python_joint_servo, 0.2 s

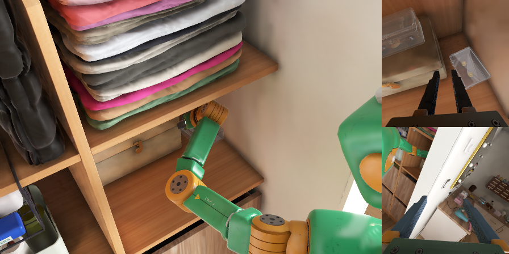R joints 88 107 -77 83 -11 92 -104, 291 -293 1292, 39 90 -18, 87 -29 40, 80. L joints 56 56 -38 81 33 -81 -138, 505 437 1120, 52 46 -72, 56 -82 -11, 25. Torso joints 932. Camera -284 208 1891, 70 19 -69, 22 -98 -5
right.servo_j([1.542, 1.867, -1.350, 1.450, -0.192, 1.614, -1.807])
right.gripper.move(0.080)
left.servo_j([0.978, 0.982, -0.668, 1.417, 0.573, -1.406, -2.406])
left.gripper.move(0.025)
torso.move(0.932)

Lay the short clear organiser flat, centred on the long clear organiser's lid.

right.servo_j([1.543, 1.868, -1.351, 1.450, -0.191, 1.616, -1.808])
left.servo_j([1.052, 0.825, -0.695, 1.132, 0.606, -1.248, -2.559])
left.gripper.move(0.000)
